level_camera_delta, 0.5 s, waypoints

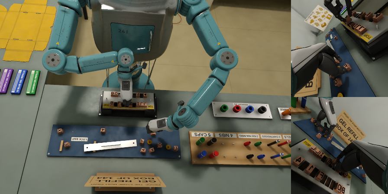R 2 908 442, -1 100 -1, 0 -1 -100, 6, tips 15 31 124, 16 59 126, 6 45 62. L 136 961 321, 0 100 0, 100 0 9, 14, tips 15 -27 124, 15 -67 126, 7 -43 74. Base. Camera 1017, 9 89 46, 100 -10 0

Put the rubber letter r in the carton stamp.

R500511499501501500494t500508498i501493497m500500500 L500500500500501500499t500499500i500500500m500500500
